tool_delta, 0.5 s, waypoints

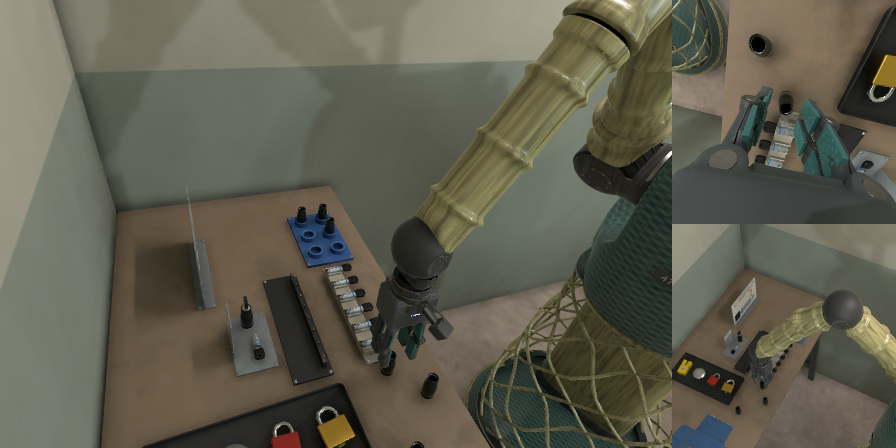R 154 603 438, 1 100 0, -94 1 -34, 41. Base. Camera 676, 5 61 79, 100 -9 0

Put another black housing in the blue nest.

R502502534500500500500 B500500500
